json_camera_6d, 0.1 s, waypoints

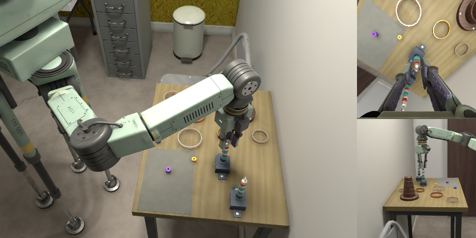R 142 64 905, -1 64 77, 84 -41 35, 23. Base. Camera 875, 1 -64 -77
{"arm": {"position": [0.142, 0.064, 0.905], "rotation": [-0.542, -0.649, 0.535, 0.841, -0.412, 0.352], "gripper": 0.023}, "base": [0.000, 0.000, 0.000]}

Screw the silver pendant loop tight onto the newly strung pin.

{"arm": {"position": [0.142, 0.065, 0.906], "rotation": [-0.991, -0.108, 0.078, 0.132, -0.760, 0.636], "gripper": 0.023}, "base": [0.000, 0.000, 0.000]}
